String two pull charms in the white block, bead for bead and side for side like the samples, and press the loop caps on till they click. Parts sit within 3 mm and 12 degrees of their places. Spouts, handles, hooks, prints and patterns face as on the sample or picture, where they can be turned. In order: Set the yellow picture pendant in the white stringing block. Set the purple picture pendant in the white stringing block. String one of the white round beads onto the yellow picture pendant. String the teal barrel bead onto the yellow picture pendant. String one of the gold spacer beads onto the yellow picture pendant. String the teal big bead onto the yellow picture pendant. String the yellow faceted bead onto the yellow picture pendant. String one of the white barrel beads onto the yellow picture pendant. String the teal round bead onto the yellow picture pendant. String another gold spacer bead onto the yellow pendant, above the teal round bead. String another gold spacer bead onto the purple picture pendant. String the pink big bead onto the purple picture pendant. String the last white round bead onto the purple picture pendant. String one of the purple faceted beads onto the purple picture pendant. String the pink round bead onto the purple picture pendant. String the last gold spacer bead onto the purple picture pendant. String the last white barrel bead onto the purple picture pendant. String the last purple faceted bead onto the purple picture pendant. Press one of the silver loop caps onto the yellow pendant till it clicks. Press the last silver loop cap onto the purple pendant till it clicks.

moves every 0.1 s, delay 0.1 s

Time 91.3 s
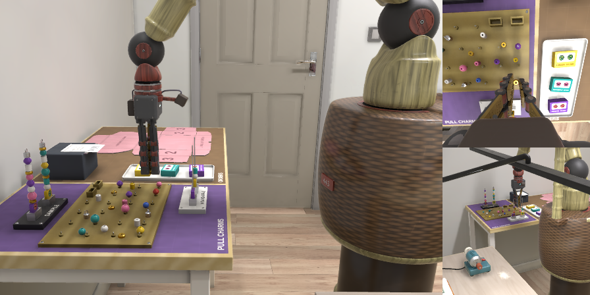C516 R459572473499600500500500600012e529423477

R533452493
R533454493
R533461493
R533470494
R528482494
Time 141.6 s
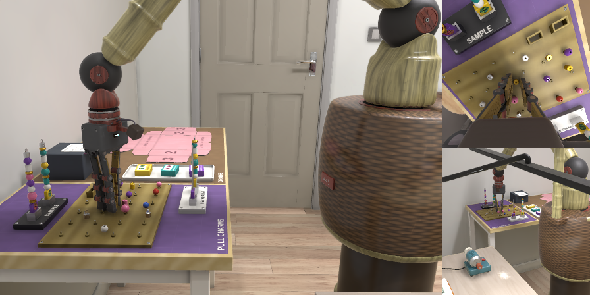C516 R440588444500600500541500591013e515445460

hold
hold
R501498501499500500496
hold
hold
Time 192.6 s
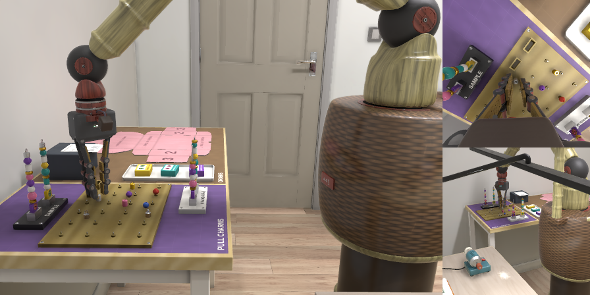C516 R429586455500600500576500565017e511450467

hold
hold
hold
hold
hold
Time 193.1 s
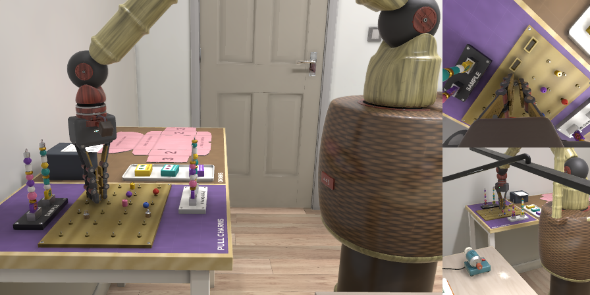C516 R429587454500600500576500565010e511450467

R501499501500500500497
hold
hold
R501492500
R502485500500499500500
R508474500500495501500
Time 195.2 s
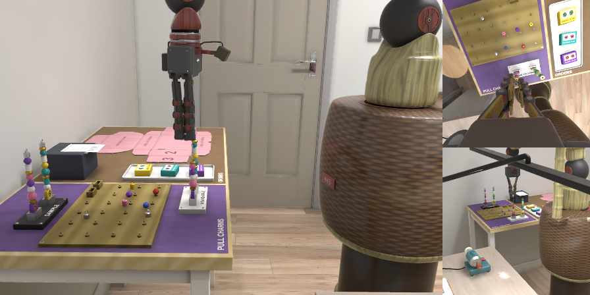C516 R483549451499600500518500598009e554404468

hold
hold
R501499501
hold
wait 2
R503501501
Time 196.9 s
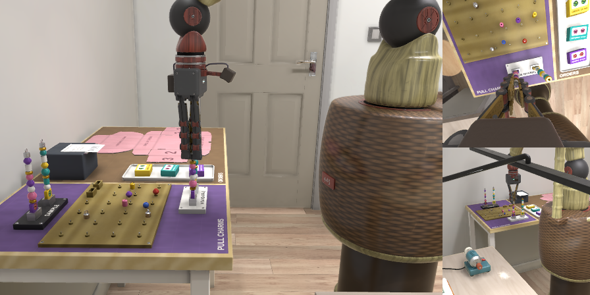C516 R485560451500600500516500599009e549409466

hold
hold
hold
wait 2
R501492501
R501484501
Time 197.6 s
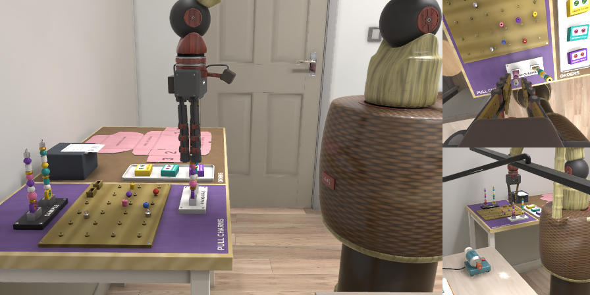C516 R485560451500600500516500599023e549408466

R501472501
R500464501
R498464502500499500500
R496474503500497500500
R488490504500495500500
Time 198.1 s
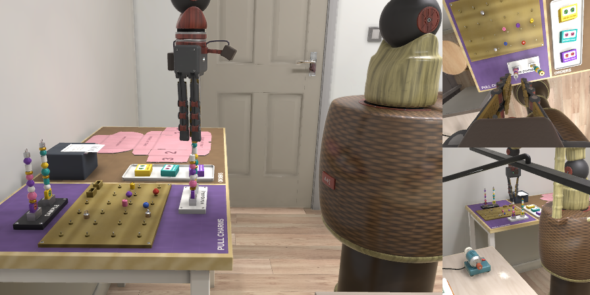C516 R484546451500600500515500599023e557401468

R479506506500493500500
R470521509500491499500
R464530511500489500500
R461535512499487501500
R461536513499486501500
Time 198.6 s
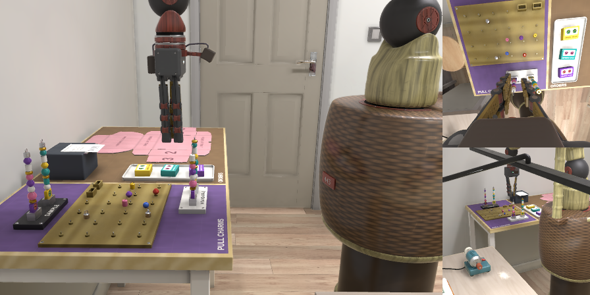C516 R470554455501600500499500600023e541413468

R461535513500487501500
R462535512500487501500
R466534510500488501500
R472531508500490502500
R481523505
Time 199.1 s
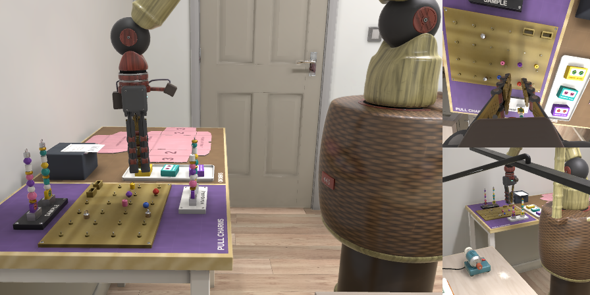C516 R450574460502600500476501597023e523432470

R490517503
R497510502
R500505501
hold
hold
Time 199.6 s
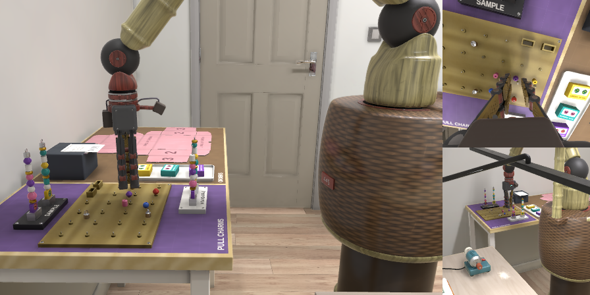C516 R446581461500600500474500597023e520436470

hold
hold
R501503500
R501508500
R501512501
R500511501500499500487
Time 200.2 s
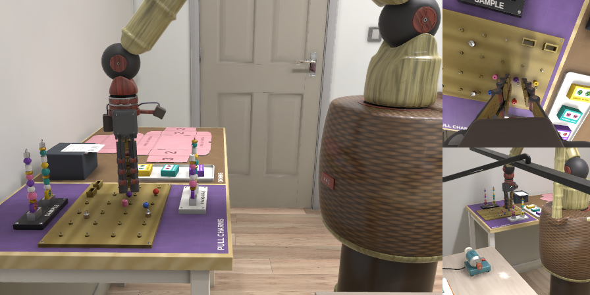C516 R445585461500600500474500597023e518439470

R501507501
R501503500500500500500
hold
hold
hold
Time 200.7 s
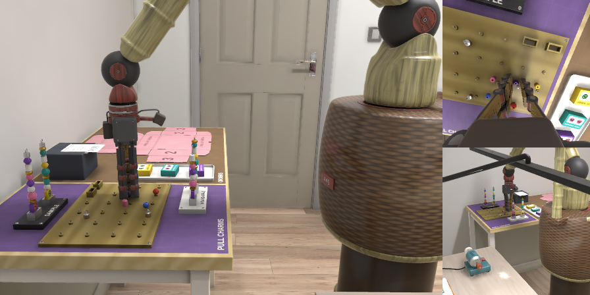C516 R445587461500600500473500596014e517441470

hold
hold
R501498501500500500495
hold
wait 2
R501493500
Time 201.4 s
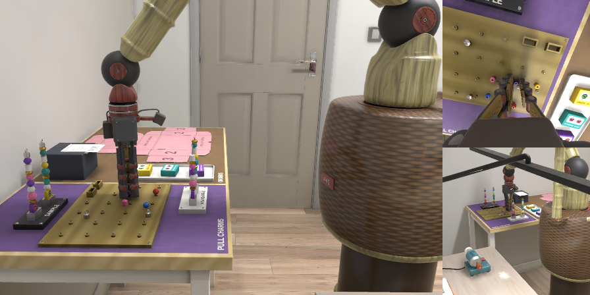C516 R445587461500600500473500596014e517441470

R502485500
R505471499500497500500
R512462498500494500500
R521456495500492500500
R531457492500491499500
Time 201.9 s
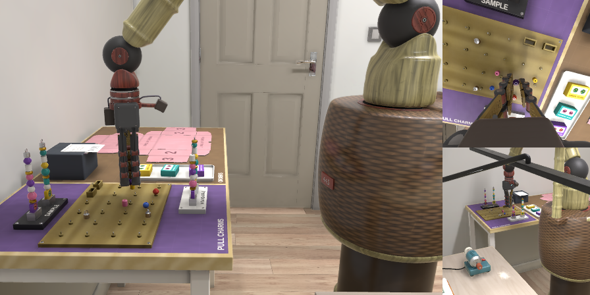C516 R448575460499600500468500595014e525429470

R536458490500490499500
R538460489500490499500
R540462489500490499500
R541466489500490499500
R540475489500491499500
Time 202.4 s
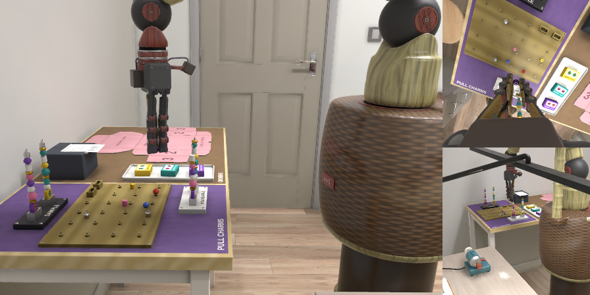C516 R468554455499600500452499588014e545409468

R537484490500493499500
R529493493500495499500
R521498495500496499500
R512500498
R507499499499499499500
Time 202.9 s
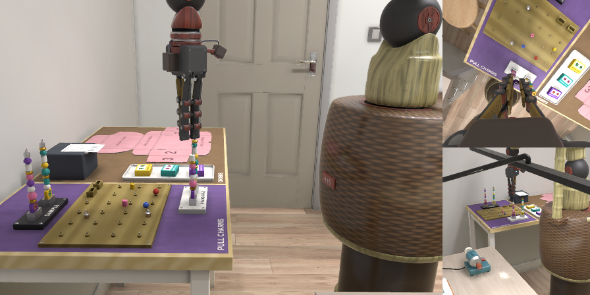C516 R483549451499600501443499582014e554403467

hold
hold
hold
R502501502
R503503503
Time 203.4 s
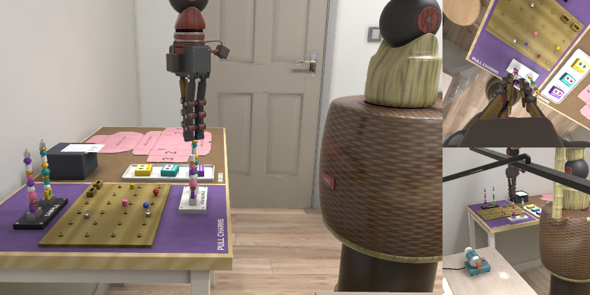C516 R484549451500600500442500582014e554403467

R503505502
R502505501
R502506501
R501507501
R501509501
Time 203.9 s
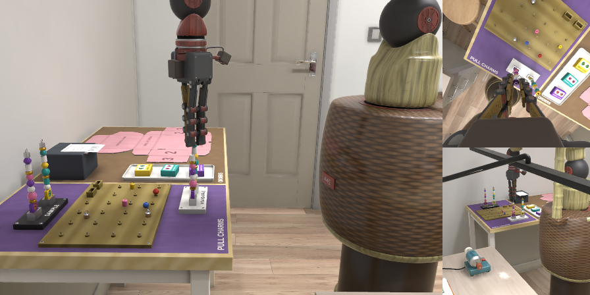C516 R485553451500600500442500582014e553405467

R501510501500499500510
R501507501500499500509
R501503501
hold
hold
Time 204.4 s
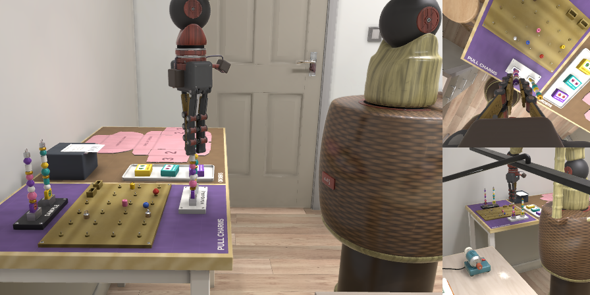C516 R485557451500600500442500581015e551407467

hold
hold
R500499501
hold
hold
hold
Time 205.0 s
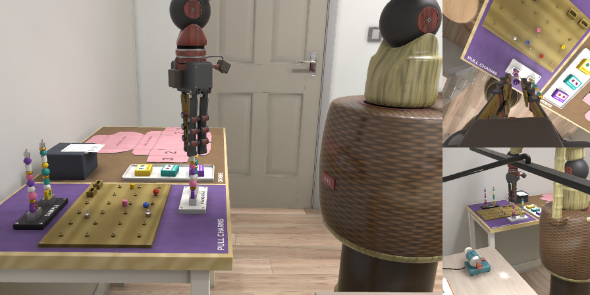C516 R484557451500600500442500581023e550407467

R501492501
R501485501
R499478501
R496478500
R485486496
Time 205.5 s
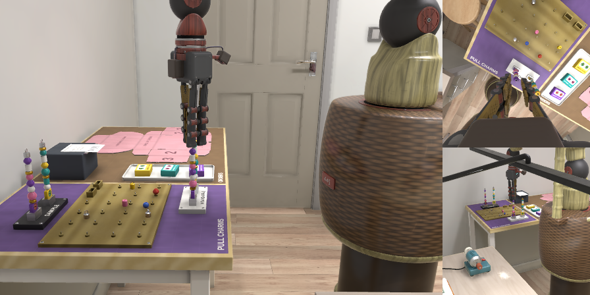C516 R484551451500600500442500581023e553404467

R474499491500499500500
R463513488500497500500
R457521486500496500500
R454523485500496501500
R454523485500496501487
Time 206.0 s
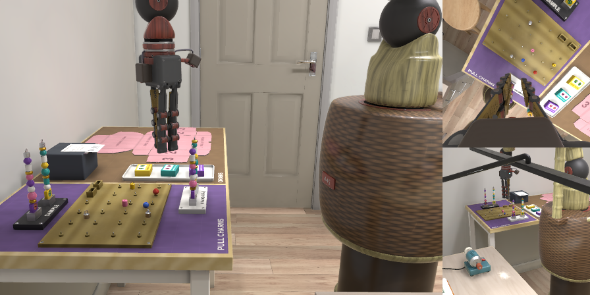C516 R467555445501600500438500579023e543411464

R455523485500496501500
R454523485499496501500
R454523485499496502500
R454523486499496502500
R460522487500497502500
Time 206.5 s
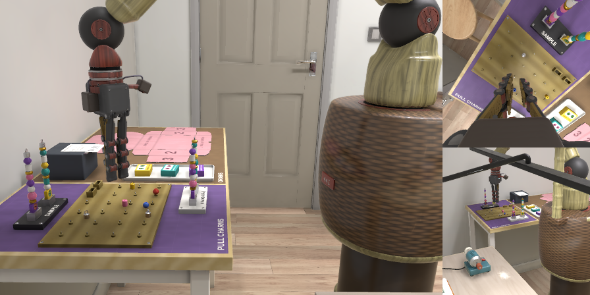C516 R440569435501600500432500574010e521435457

R467521489500498501500
R478518493
R488514497499499502500
R496509500
R499503501
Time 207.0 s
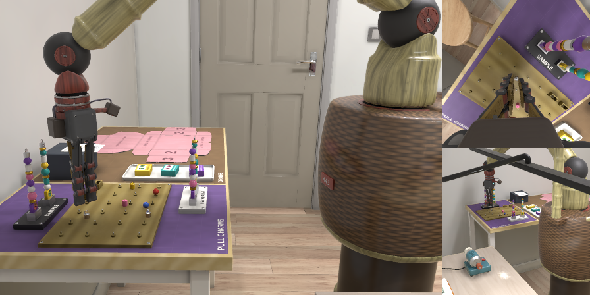C516 R429579431500600500430500572010e513448454

R501501501
hold
hold
hold
R501503501
R501508501
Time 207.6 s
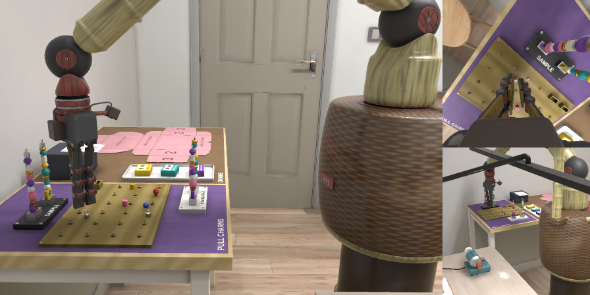C516 R429580431499600500431499572010e513449454

R501511501
R501510501500500500490
R501507501
R501503501
hold
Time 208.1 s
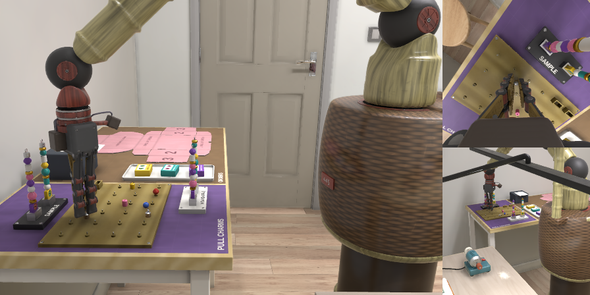C516 R429585431500600500431500572010e512453454

R501498501
hold
hold
hold
hold
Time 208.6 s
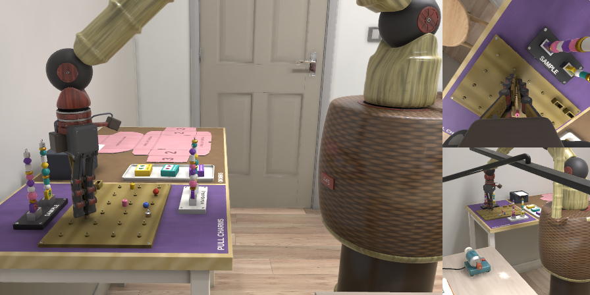C516 R429585431499600500431499572001e512453454

R501493501
R502486502
R506475505500496500500
R514469509500491500500
R526467516500487500500
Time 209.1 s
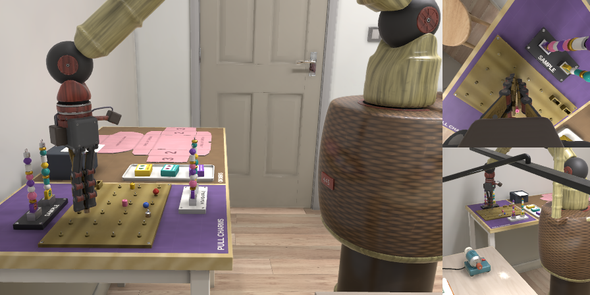C516 R430579432499600500428499569000e515445455

R536469522500485499500
R541472525500484499500
R542473526500483499500
R542475526501483499500
R542474526501484499500
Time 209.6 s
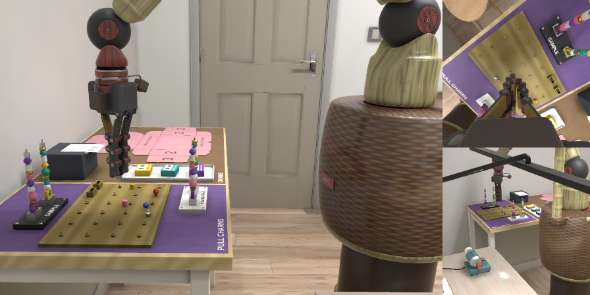C516 R449564444498600500411499546000e530423463

R542474526501484498500
R542474527500483498500
R542475527500483499500
R542476526501484499500
R538481524501486499500
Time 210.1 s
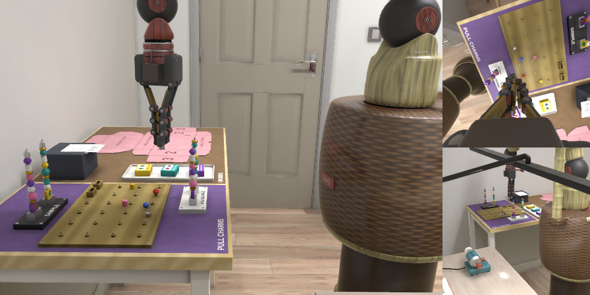C516 R469553456498600500402498521000e544410469

R533487521501488499500
R525493516500491498500
R517496511500494499500
R510499507500496499500
R506499504
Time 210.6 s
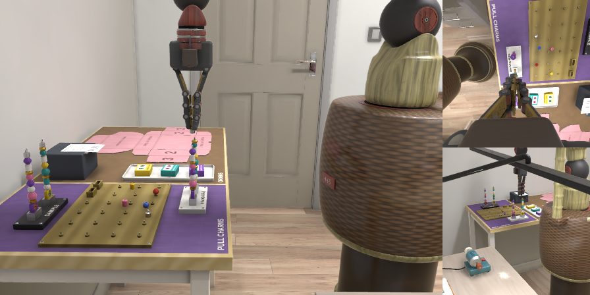C516 R484547466499600500400499500000e557401474

hold
hold
hold
R500501502
R498504503
R498505503
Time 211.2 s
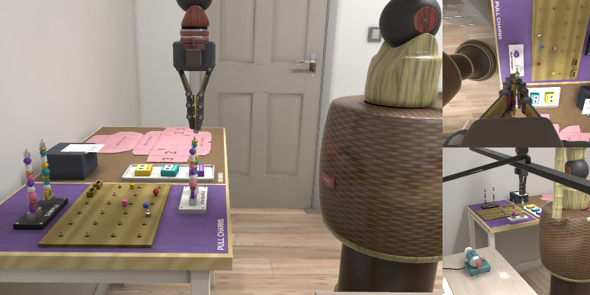C516 R485548467500600500400500499000e556402475

R500505501
R501505501
R502505501
R502505501
R502505500
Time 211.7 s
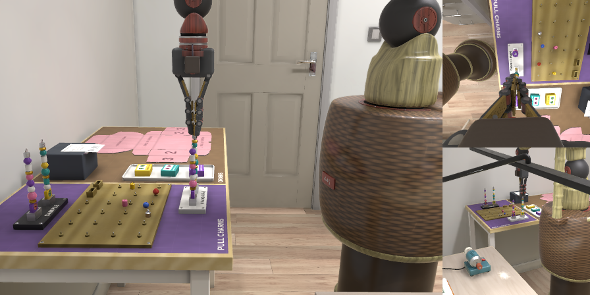C516 R484551467500600500400500499000e554403475

R503508500
R504510501
R504511501
R504511501
hold
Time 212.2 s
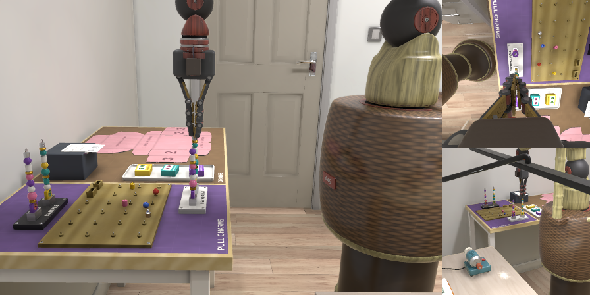C516 R485552467499600501400499500000e554404474

hold
R503508501
R503504501
R502500501
R501497501
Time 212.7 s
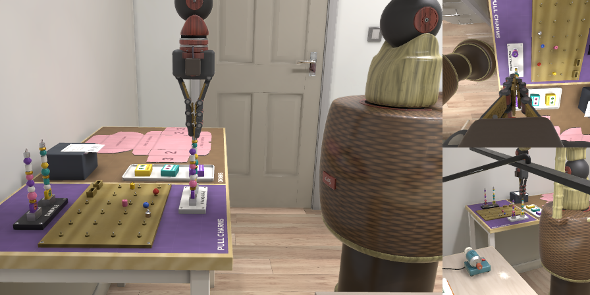C516 R484552467499600501400499499000e554404474

R501495501
R501494501
hold
hold
hold
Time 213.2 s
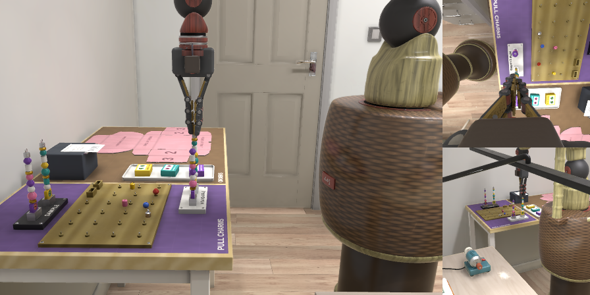C516 R484550467500600500400500499000e555403475

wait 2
R501499501
R501500501500500500510
R501501500500500500503
R501500500
hold
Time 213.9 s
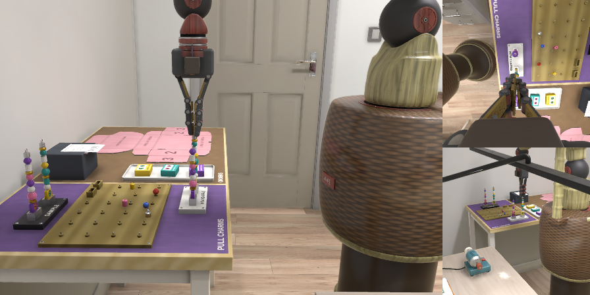C516 R484551467500600500400500499003e554403474

hold
hold
hold
hold
hold
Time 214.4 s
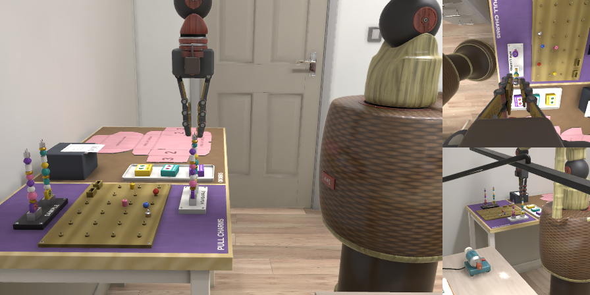C516 R484551467500600500400500499010e554403474

hold
hold
R501493500
R500488499
R494488491500499500500
R488493481500497500500
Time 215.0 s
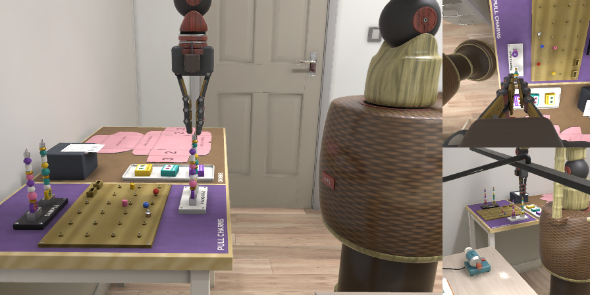C516 R484549467500600500400500499008e556402474

R481505472500496500500
R478518468500495500500
R478531468500495500500
R479537469500494501500
R481539470499494501500
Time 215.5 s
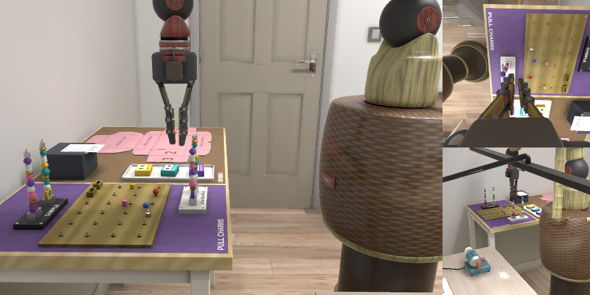C516 R474555452500600501400500492008e546409467

R481538471499494501500
R482535473499495501500
R484530477499496501500
R488522483499497501500
R493515489499497501500
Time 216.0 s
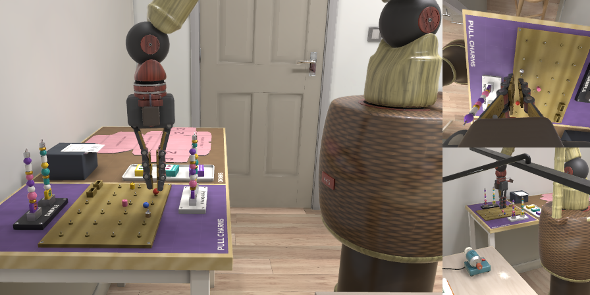C516 R464576436500600501402501482008e530428456

R497508494
R499503498
R499500500
hold
hold
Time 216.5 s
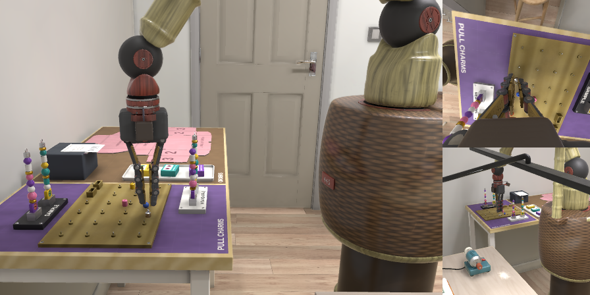C516 R462579433500600500402500480008e528430455

hold
R501503501
R501508501
R502512501
R501511501500500501492
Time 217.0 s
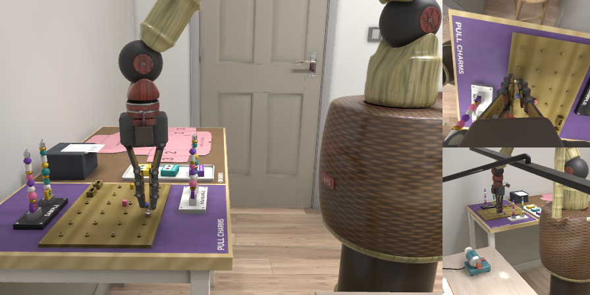C516 R462582433500600500402500480008e528432454

R501507501
R500502501
hold
R501499501
hold
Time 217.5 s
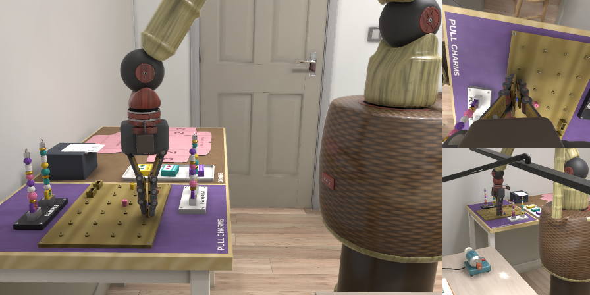C516 R462585433499600500402499480001e526434454

hold
hold
hold
R501492501
R501484502
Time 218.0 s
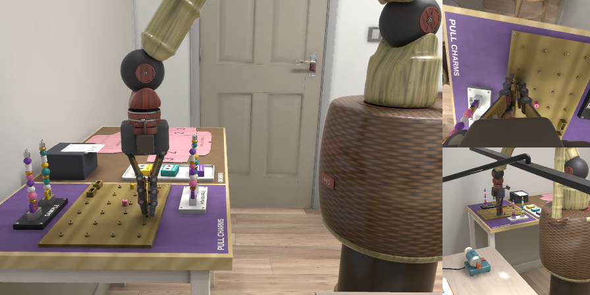C516 R462585433499600500402499480000e527434454

R504470504499502500500
R511460507500504499500
R518453512500506499500
R524451516500506499500
R527451518500507499500
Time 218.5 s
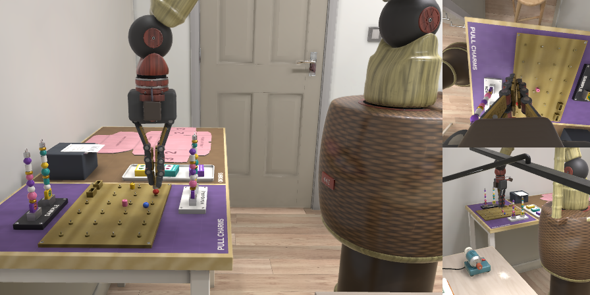C516 R469565438499600500401499487000e538418459

R528454518501507499500
R528461518501506499500
R527471518500505499500
R524483516500504499500
R519493513
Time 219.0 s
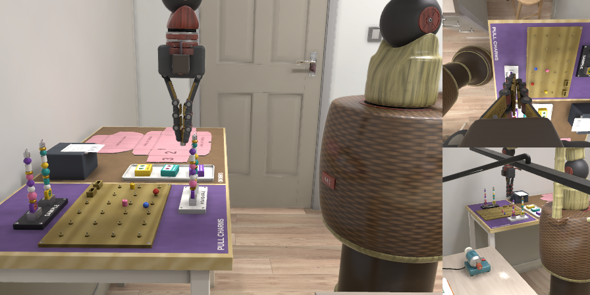C516 R482548446498600500400498498000e555403466

R512498508501501499500
R506499504500501499500
hold
hold
R500500503
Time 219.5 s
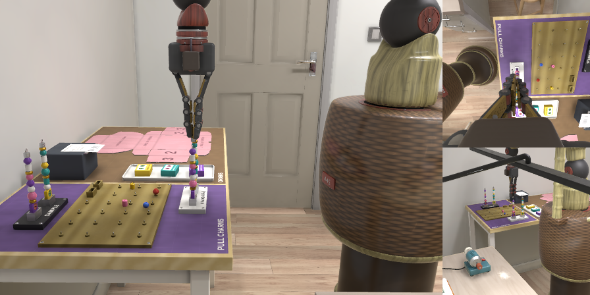C516 R485548448500600500400500499000e556402467

R499503505
R499505504
R500505502
R501505501
R501505501500500501500
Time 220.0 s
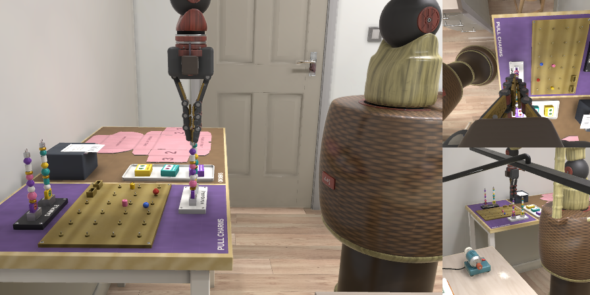C516 R485550449500600500400500499000e555404467

R502505501
R502505502
R503508502
R504510502
R504512502
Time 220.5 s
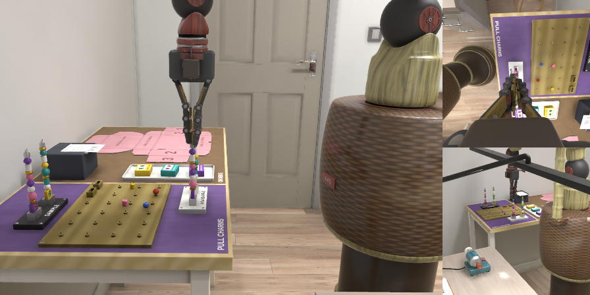C516 R485552449498600500400498499000e554404466

R504512502
hold
hold
R504508502
R503504501
R501500501
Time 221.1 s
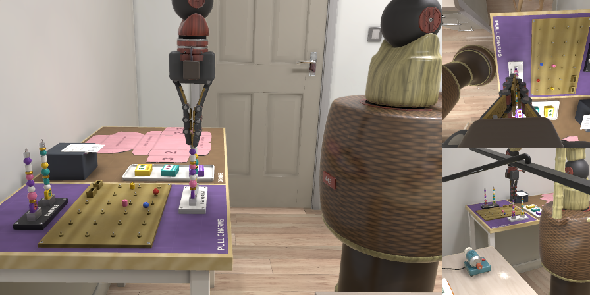C516 R485552449499600501400499499000e553405466

R501497501
R501495501
R502494501
hold
hold
